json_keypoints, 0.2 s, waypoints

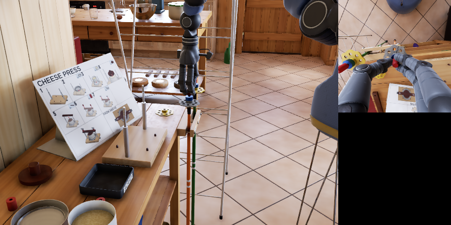R 372 -576 158, -1 0 -100, 76 64 0, 3, tips 0 -15 176, 15 7 177, -15 13 178. Base. Camera 1031 536 630, -42 -82 -40, -89 46 -1
{"arm": {"points": [372.2, -576.0, 278.2, 362.8, -583.3, 158.3, 380.3, -568.6, 158.2], "thumb": [0.0, -15.3, 175.9], "index": [15.2, 7.4, 176.5], "middle": [-15.2, 12.7, 178.0]}, "base": [0.0, 0.0, 0.000]}

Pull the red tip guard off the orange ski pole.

{"arm": {"points": [372.4, -576.0, 279.7, 364.2, -582.4, 159.8, 379.4, -569.5, 159.7], "thumb": [0.0, -1.2, 170.0], "index": [15.2, 1.0, 174.1], "middle": [-15.2, 0.0, 172.9]}, "base": [0.0, 0.2, 0.000]}
